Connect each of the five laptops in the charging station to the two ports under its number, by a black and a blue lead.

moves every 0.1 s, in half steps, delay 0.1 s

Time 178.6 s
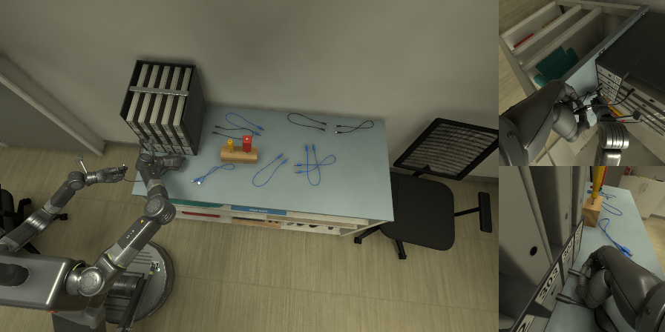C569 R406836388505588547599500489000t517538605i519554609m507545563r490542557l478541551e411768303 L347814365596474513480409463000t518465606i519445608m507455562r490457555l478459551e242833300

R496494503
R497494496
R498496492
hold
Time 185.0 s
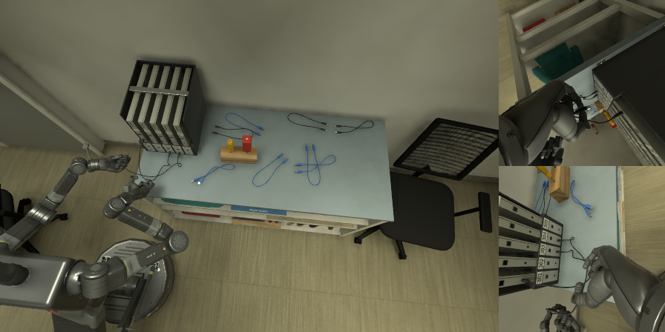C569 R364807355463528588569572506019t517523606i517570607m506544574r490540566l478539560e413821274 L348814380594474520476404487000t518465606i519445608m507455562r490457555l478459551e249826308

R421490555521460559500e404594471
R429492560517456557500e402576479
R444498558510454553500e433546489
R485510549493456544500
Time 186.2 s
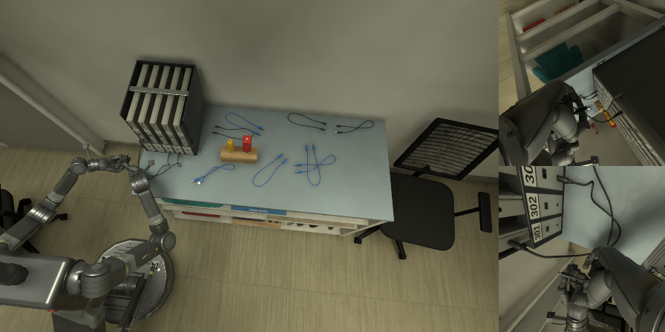C569 R349815371420513559524596512019t517523606i517570607m506544574r490540566l478539560e398830278 L348814380594474520476404487000t518465606i519445608m507455562r490457555l478459551e249826308

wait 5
R498498499
hold
hold
R496498500500498500500
R483500511498490499500
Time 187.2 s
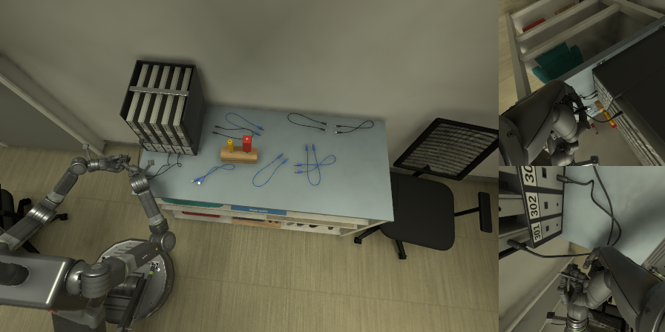C569 R349815371420513559524596512019t517523606i517570607m506544574r490540566l478539560e397830279 L348814380594474520476404487000t518465606i519445608m507455562r490457555l478459551e249826308

R469502524496484498500
R463502528496486498500
R466502521
R478500511
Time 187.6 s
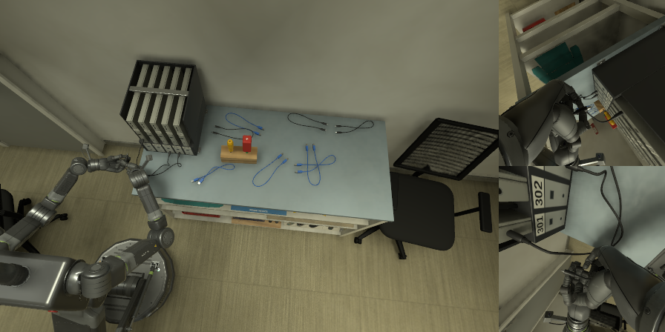C569 R343816375415515551524596512019t517523606i517570607m506544574r490540566l478539560e394828284 L348815380594474520476404487000t518465606i519445608m507455562r490457555l478459551e249826308

R488498505
R495498502
Ri500500501 Lt501493497i501507496
Lt502491496i502508495
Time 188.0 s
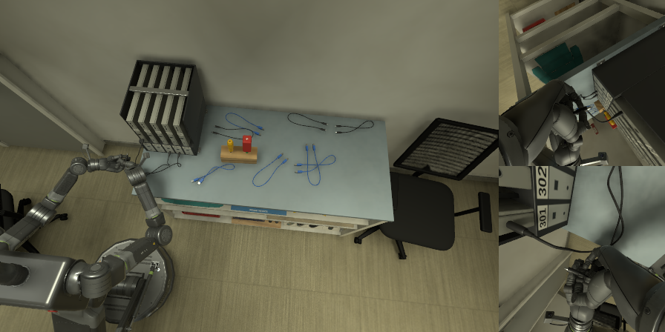C569 R342816376416515552524596512019t517523606i517570607m506544574r490540566l478539560e393828285 L348815380594474520476404487000t518465606i519445608m506455562r490457555l478459551e249826308

Lt502490495i502509494
Lt501489495i502510494
Rt500505500i500495500 Lt501487493i502512492
hold
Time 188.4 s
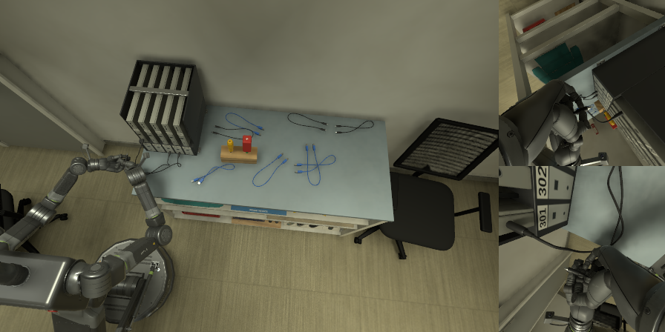C569 R342816376416515552524596512018t517523606i517570607m506544574r490540566l478539560e393828285 L348815380594474520476404487000t518465606i519445608m506455562r490457555l478459551e249826308

hold
Rt500502500i500495500 Lt502489495i502511494
Rt500502500 Lt502491496i502509495
Rt500502500i500496500
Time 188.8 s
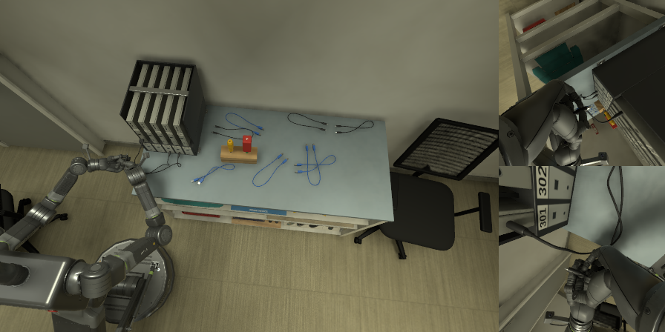C569 R342816376416515552524596512009t517529606i518563607m506544574r490540566l478539560e393828285 L348814380594474520476404487000t518465606i520445608m507455562r490457555l478459551e249826308

Rt500503500i500496500 Li501509494
Rt500503500i500496500
Rt500504500i500495500
Ri500495500
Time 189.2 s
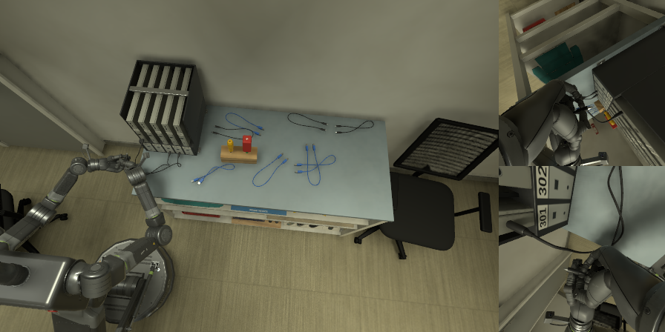C569 R342816376416515552524596512005t517532606i518559608m506544574r490540566l478539560e393828285 L348814380594474520476404487000t519465607i521445608m507455562r490457555l478459551e249826308

Rt500503500i500495500
Rt500503500i500500499 Lt501489495i500511493
Rt500503500i500501500 Lt501488494i500512492
Rt500503500 Lt502487493
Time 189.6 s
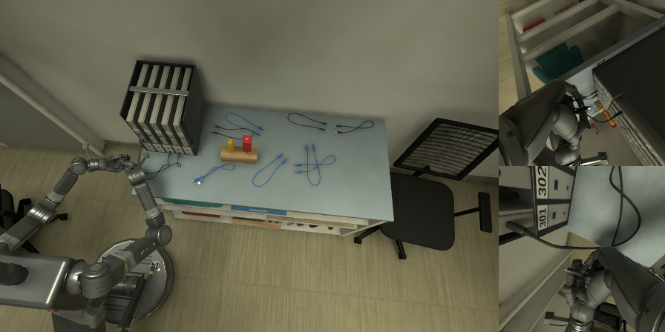C569 R342816376416515552524596512000t517536607i518557608m507544574r490540566l478539560e393828285 L348814380594474520476404487000t518465607i520445608m507455562r490457555l478459551e249826308

Rt500503500 Lt502491495i501509494
Rt500503500
Rt500504500
Rt500500499i500499499 Lt501491496
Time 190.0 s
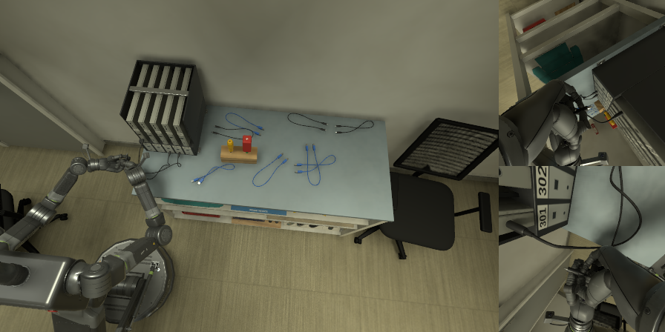C569 R342816376416515552524596512000t517539607i518558608m507544574r490540566l478539560e393828285 L348815380594474520476404487000t519465606i519445608m507455562r490457555l478459551e249826308

Rt501504497i501494497m500500498r500500499l500500499
Rt501506496i501492496m500500497r500500497l501500497
Rt501505497i501494497m500500497
Ri501495498m500500497r500500497l501501497
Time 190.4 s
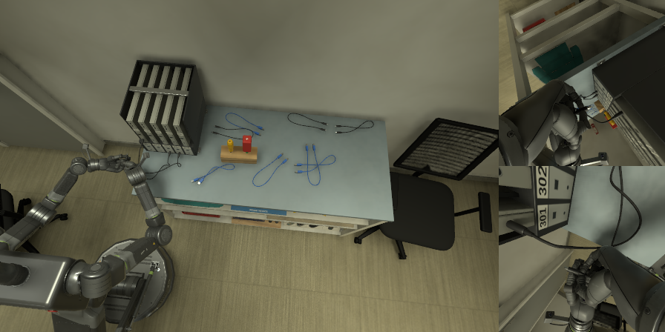C569 R342816376416515552524596512000t518539606i519556607m507544572r490540564l479539558e393828285 L348815380594474520476404487000t519465606i519445608m507455562r490457555l478459551e249826308

Rm500500497r500500497l501501497
Rm500500497
Rm500500497r500500497l500500498
Rt501506497i501495497m500500497r500501497l500500498
Ri501494497m500500497l500500498 Lt501493497i501507496
Rm500500497r500501498l500501498 Lt500498499i500502499
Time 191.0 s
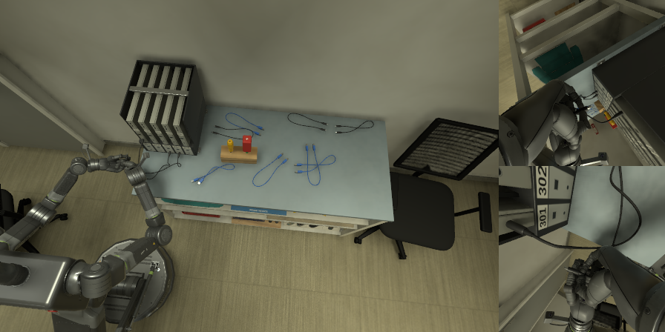C569 R342816376416515552524596512000t518539606i519556607m507544566r490541558l479540553e393828285 L348814380594474520476404487000t519465607i519445608m507455562r490457555l478459551e249826308

Rm500500497r500501498 Lt500501500i500499500
Rt501507496m500501498l500501499 Lt500501500i500499500
Ri501494497m500501498r499501499l500501499 Lt500502500i500498500
Ri501493497r499501499 Lt500503500i500498499
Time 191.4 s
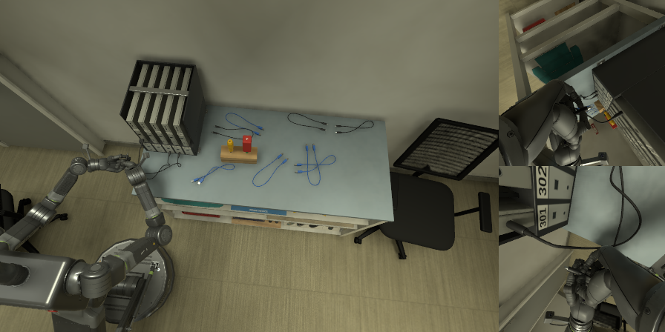C569 R342816376416515552524596512000t518540606i519555607m507545563r490542557l478541552e393828285 L348814380594474520476404487003t518467607i519443608m507455562r490457555l478459551e249826308

Rl500501499 Lt500506501i499493499m500500502r500501501l500501501
Rr500501499 Lt499507501i499491500m500500503r500501502
Rt501508496 Lt499503500m500500507r500502506l500501504
Ri502493496 Lt499500499m500503509r500501504
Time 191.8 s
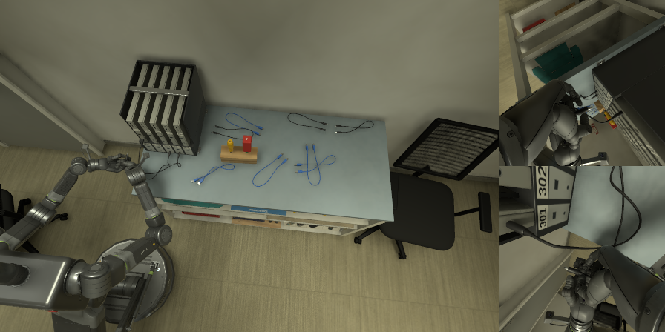C569 R342816376416515552524596512000t518540606i519555607m507545563r490543556l478542551e393828285 L348814380594474520476404487013t518473607i518435608m507456567r490459559l478460553e249826308

Lm500500511r500502507l501501506
Rt501509495i502492496 L498498499m499499510r500501505
Lm499498508r500501505l501501504
Rt501510494i500491495 L495500497r500500502
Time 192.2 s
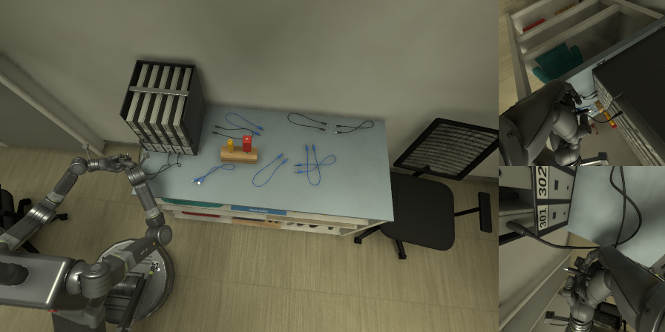C569 R342816376416515552524596512000t518540606i521555607m507545563r490543556l478542551e393828285 L348815380594474520476404487012t517472606i518434608m506456577r490460565l478461558e249826308

R499498497t501511494i500490495 L488500493i500500499
R511494501 L471506491m500499503
R529490502 L460508485499502502500m500500501e454502496
R559482500498500492500 L488504467501512512500m501502497e458482514
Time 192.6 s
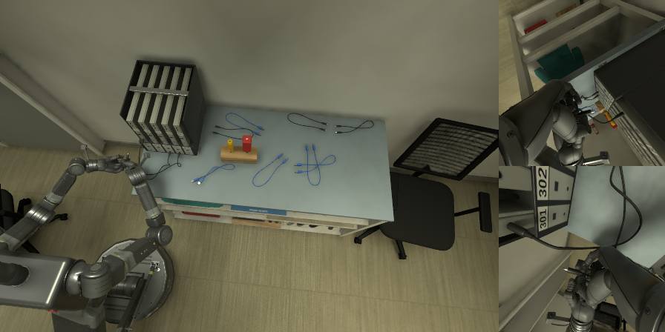C569 R345815376416515552524596512000t518540606i520555607m507545563r490543556l478542551e394827285 L342816378595475520477403488012t517472606i518434608m506456581r490460566l479461559e245827307

R584480491495502484500 L530494448499522522500e489464533
R606474484493502478500 L571486438500528530500m500500497e534454543
R618474479491504475500 L588484441499528531500m500499496e560448545
R620474478492504473500 L582484453499524527500
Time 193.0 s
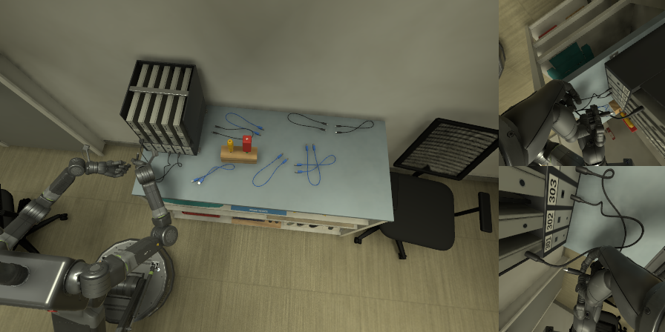C569 R366812374420529552538592507000t518540606i520555607m507545563r490543556l478542551e405821284 L356815367600493503493401491012t517472606i518434607m506457575r490460566l479461559e248820314

R618474479490504472500 L559486466499518520500m500500498
R616474478490502472500 L528492481
R614472477490504472500e558444485 L509494491
R613474479492504473500e567434477
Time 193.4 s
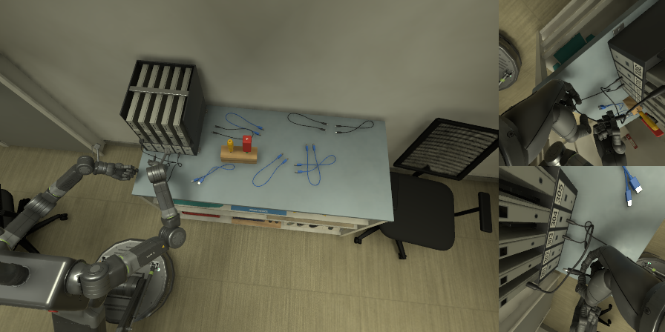C569 R386808370426544551552585501000t518540606i520555607m507545563r490543556l478542551e416811282 L362814364600499497499400492012t517472606i518434607m506457574r490460566l479461559e254815317

R612476481492504473500e561434476
R611476487492504473500
R599480496493502476500
R575490522494502481500
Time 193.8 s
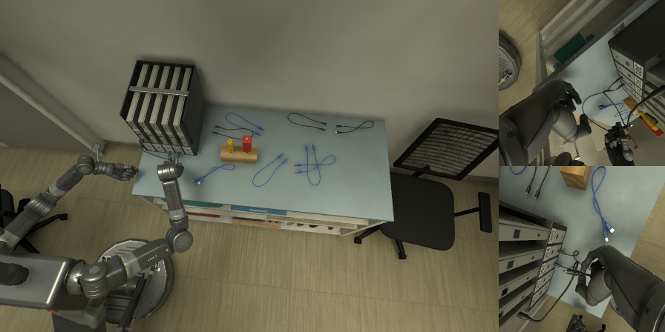C569 R410805368437560550567574495000t517540606i520555607m507545563r490543556l478542551e425800279 L362814364600499497499400492012t517472606i518434607m506457574r490460566l479461559e254815317

R548500546497502489500
R521506559498502495500
R509504555
R502502542
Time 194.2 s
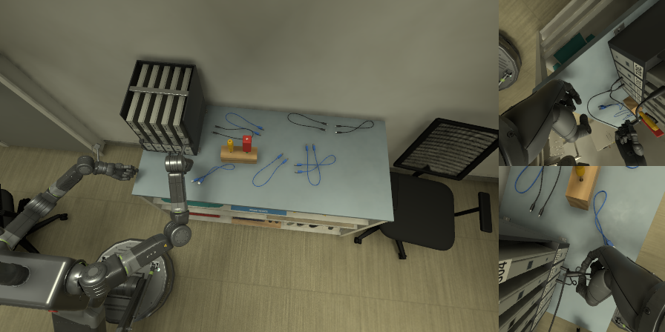C569 R414806378440563549569572494000t517540606i520555608m507545563r490543556l478542551e422796286 L361814364600499497499400492012t517472606i518434607m506457574r490460566l479461559e254815317

R501498528
R500496516
hold
R498496499
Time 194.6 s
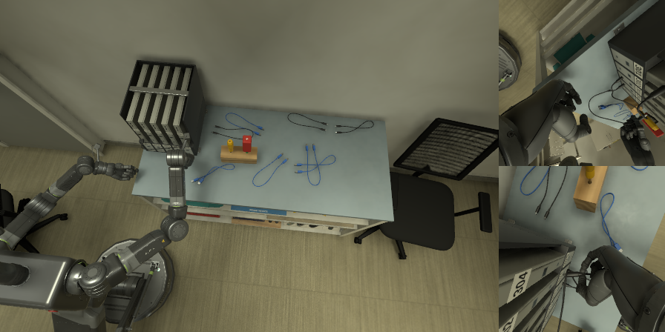C569 R415806382440563549570571494000t517540605i520555608m507545563r490543556l478542551e420794290 L362814364600499497499400492012t517472606i518434607m506457574r490460566l479461559e254815317

hold
hold
hold
R498496499503508504500
R498496499503516506500
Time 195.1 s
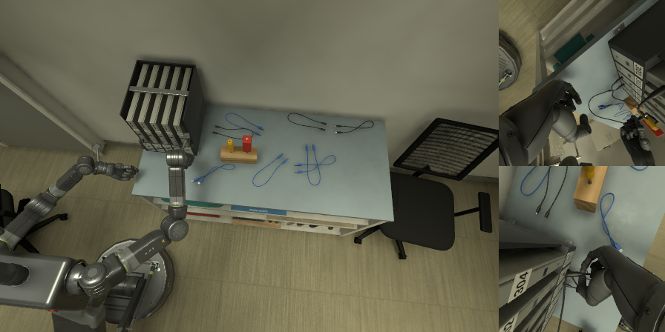C569 R415806382440563550570572494000t517540605i520555608m507545563r490543556l478542551e420795289 L362814364600499497499400492012t517472606i518434607m506457574r490460566l479461559e254815317

R498496499504522509500
R498496499504524509500
R498496499504524509500
R498494499502522508500
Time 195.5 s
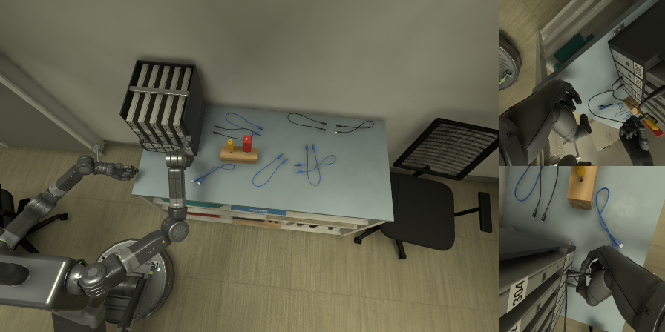C569 R415806383445557561563576485000t517540605i520555608m507545563r490543556l478542551e419797288 L362814364600499497499400492012t517472606i518434607m506457574r490460566l479461559e254815317

R498494499502522508500
R498494499504522509500
R498496499504522509500
R498496499504522509500
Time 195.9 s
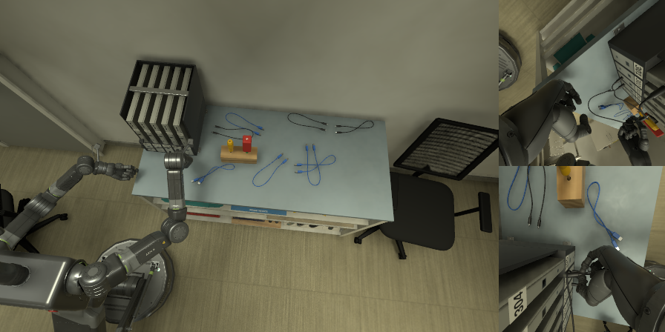C569 R415805383450553568557580479000t516540605i520555607m507545563r490543556l478542551e419799287 L361814364600499497499400492012t517472606i518434607m506457574r490460566l479461559e254815317

R498496499504522509500
R498494499504522509500
R498496499502514505500e502502496
hold
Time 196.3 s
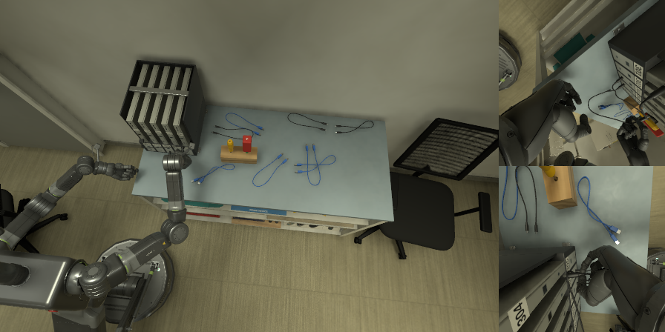C569 R415805384458549577548583473000t516540605i520555607m507545563r490543556l478542551e419801287 L362814364600499497499400492012t517472606i518434607m506457574r490460566l479461559e254815317

R499496497500502500500t502509495i500491495
Rt502508496i500492496
Rt502504498i500495498
hold
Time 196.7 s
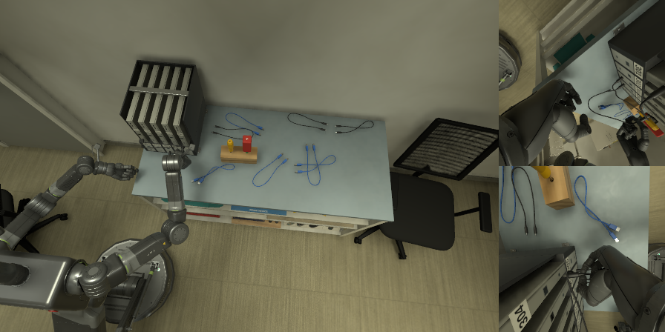C569 R416805384459549577548584472000t516540606i519555608m507545562r490543556l478542551e419801287 L362814364600499497499400492012t517472606i518434607m506457574r490460566l479461559e254815317

R498498499497500501500
R500496500494500503500
R499496502492498507500
R499494502491498509500
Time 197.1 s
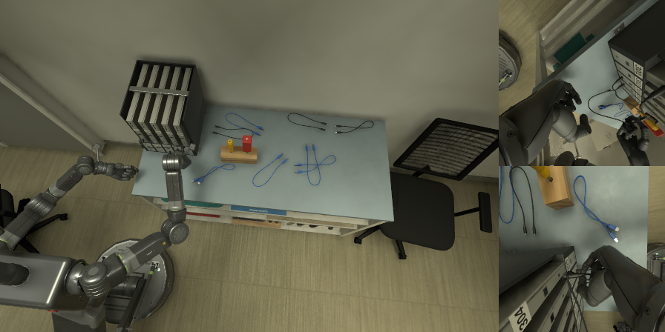C569 R416805384458550576546583470000t516540606i519555608m507545562r490543556l478542551e418799288 L362814364600499497499400492012t517472606i518434607m506457574r490460566l479461559e254815317

R500496500488500510500
R502494501488500510500
R500496500492500507500
R500496500495500504500
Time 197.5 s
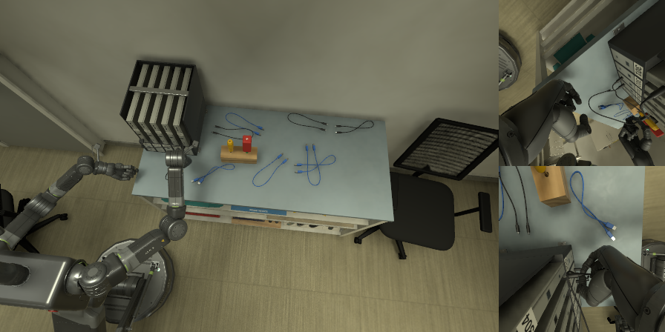C569 R416805384454553571541584464000t516540606i519555608m507545562r490543556l478542551e417796291 L362814364600499497499400492012t517472606i518434607m506457574r490460566l479461559e254815317

hold
hold
hold
hold
R499496497501490494500
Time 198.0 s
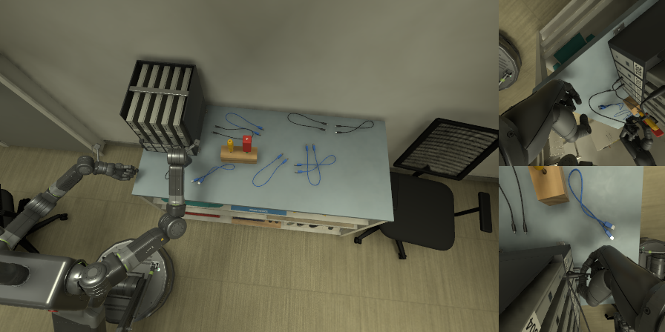C569 R416805384454553571540584463000t516540606i519555608m507545562r490543556l478542551e417796292 L362814364600499497499400492012t517472606i518434607m506457574r490460566l479461559e254815317

R499496497502478488500
R499498497504470484500
R499498497504470484500
R499500497504470484500
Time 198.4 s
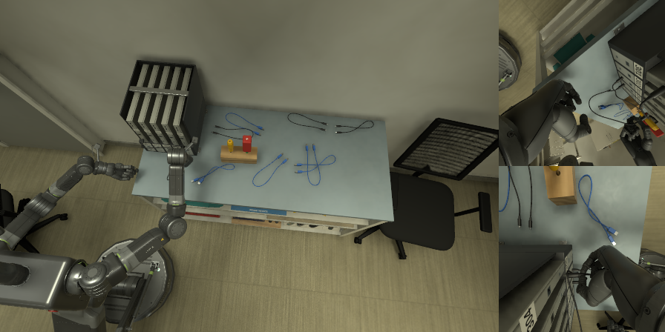C569 R416805384447556564553580473000t516540606i519555608m507545562r490543556l478542551e418795291 L362814364600499497499400492012t517472606i518434607m506457574r490460566l479461559e254815317

R499498497504470484500
R496500498504470484500
R498498499504472484500
R498498504506474485500
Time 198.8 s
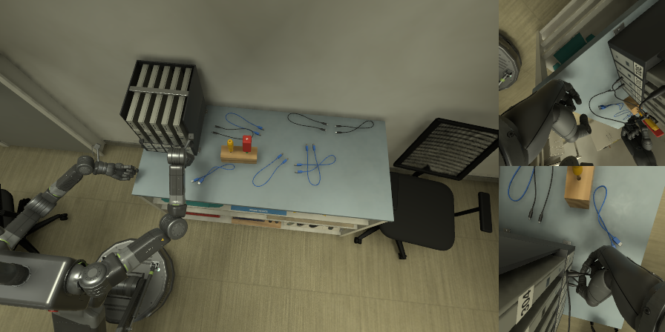C569 R416806383441561553566574488000t516539606i519555608m507545562r490543556l478542551e418794291 L362814364600499497499400492012t517472606i518434607m506457574r490460566l479461559e254815317

R499496506504478488500
R498496508502486492500
R498496508
R499498506
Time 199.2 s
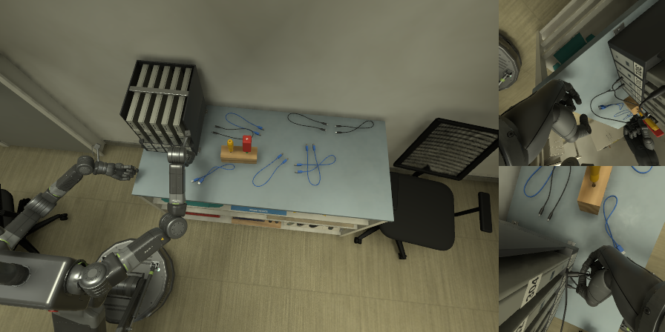C569 R416806385440563549570571495000t516539606i519555608m507545562r490543556l478542551e418792292 L362814364600499497499400492012t517472606i518434607m506457574r490460566l479461559e254815317

R499496506
hold
R498494504
hold
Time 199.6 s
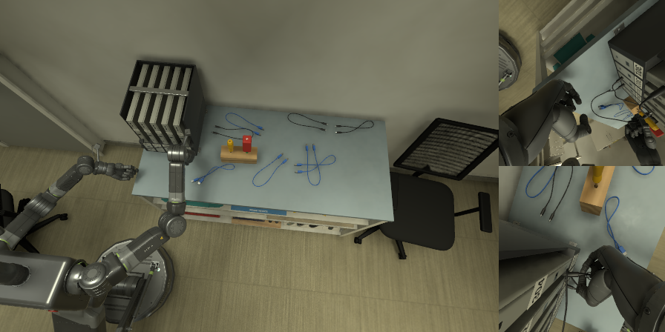C569 R416806386440563549570571494000t516539606i519555608m507545562r490543556l478542551e417792293 L362814364600499497499400492012t517472606i518434607m506457574r490460566l479461559e254815317

R499494502
R497494501
R497494501
hold
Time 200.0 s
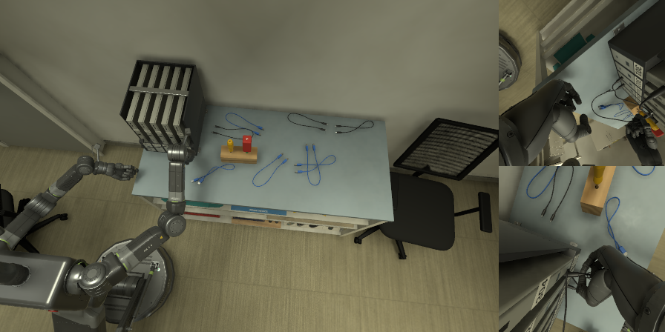C569 R416805387440563549570571494000t516539606i519555608m507545562r490543556l478542551e417791294 L362814364600499497499400492012t517472606i518434607m506457574r490460566l479461559e254815317

R498496499
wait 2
R496498498
hold
R495498493
R496496486
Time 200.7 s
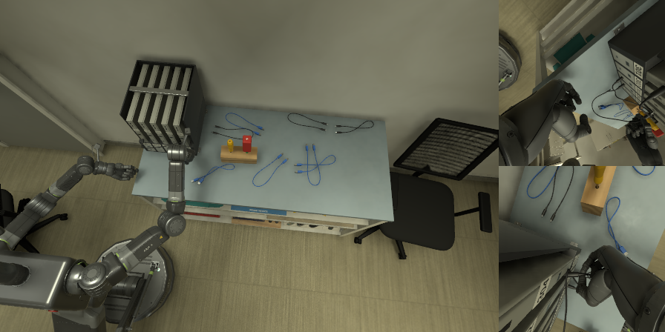C569 R416805387440563549570571494000t516539606i519555608m507545562r490543556l478542551e417791294 L362814364600499497499400492012t517472606i518434607m506457574r490460566l479461559e254815317

R496496482
R496496482
R498496487
R498498492
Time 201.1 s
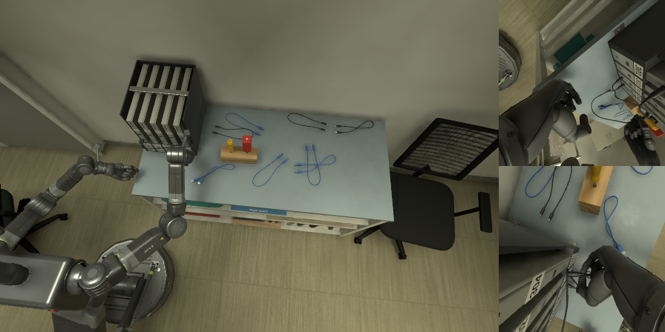C569 R415805384440563549570571494000t516539606i519555608m507545562r490543556l478542551e418793291 L362814364600499497499400492012t517472606i518434607m506457574r490460566l479461559e254815317

hold
hold
hold
hold
R499496497500508504500t502506497
